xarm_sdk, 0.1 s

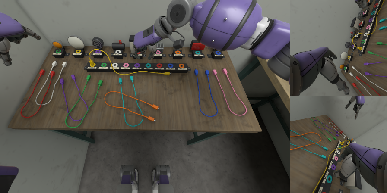R 544 6 111, 18 1 -98, 6 100 2, 20, tips 15 23 124, 15 71 126, 7 44 74, -10 40 66. L 464 383 222, 27 40 -88, -90 44 -7, 72, tips 15 12 123, 15 -105 124, 6 -44 75, -10 -40 67. Base. Head 0 62. Camera 154 0 483, 47 0 -88, 0 -100 0
right.set_servo_cartesian([544.4, 5.6, 111.5, 178.8, 10.5, 176.6])
right.set_gripper_position(176)
right.move_thumb(15.2, 22.7, 124.3)
right.move_index(15.3, 71.3, 125.5)
right.move_middle(6.7, 43.8, 74.4)
right.move_ring(-9.9, 39.9, 65.7)
left.set_servo_cartesian([464.2, 383.2, 222.2, -175.5, 28.5, -114.0])
left.set_gripper_position(636)
left.move_thumb(15.1, 12.3, 123.0)
left.move_index(15.0, -105.5, 123.6)
left.move_middle(6.1, -43.7, 74.6)
left.move_ring(-9.5, -40.3, 66.5)
base.move(0.0, 0.0, 0.0)
head.move(0.1, 61.9)

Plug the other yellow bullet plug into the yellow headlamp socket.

right.set_servo_cartesian([541.8, -43.8, 85.1, 179.5, 6.9, 177.6])
right.move_thumb(15.4, 22.5, 124.3)
right.move_index(15.3, 71.4, 125.5)
right.move_middle(6.7, 43.8, 74.5)
right.move_ring(-9.9, 40.2, 65.5)
left.set_servo_cartesian([464.1, 383.3, 221.7, -175.6, 28.5, -114.0])
left.set_gripper_position(634)
left.move_thumb(15.1, 12.0, 123.1)
left.move_index(14.8, -105.7, 124.1)
left.move_middle(6.5, -43.3, 75.1)
left.move_ring(-9.7, -39.9, 67.1)
base.move(-0.1, 0.0, 0.0)
